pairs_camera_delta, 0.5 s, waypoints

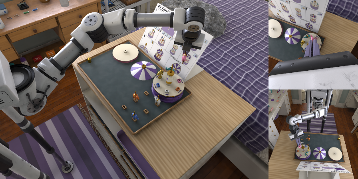R 234 -176 863, 13 28 95, 94 27 -21, 3. Base. Camera 858, 0 -62 -79

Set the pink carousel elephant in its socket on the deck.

position x=+9 y=+52 z=+83 rotation rx=+0.5 ry=-16.6 rz=-21.3 grip=-3 | base forward=+0 left=+0 turn_left=+0.0
